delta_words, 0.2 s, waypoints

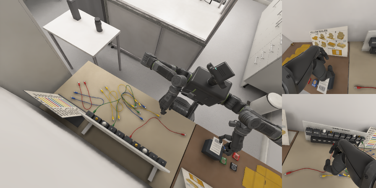R 248 806 275, 23 94 -26, -79 3 -61, 12, tips 17 28 106, 17 66 108, 6 43 74, -10 40 66, -21 39 60. L 541 785 68, -28 96 -1, -5 0 100, 12, tips 17 -28 106, 17 -66 108, 7 -43 74, -10 -40 66, -22 -39 59. Base. Camera 1105, 8 89 44, 100 -9 0

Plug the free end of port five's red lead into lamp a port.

R right 60 down 87 near 34 tipnear 3 ccw 15 tipright 4 open 1t499500500i500501500m500500500r500501500l500499499 L away 1 tipaway 0 open 1t500500500i500501501m500500500r500500500l500500500 B500500500
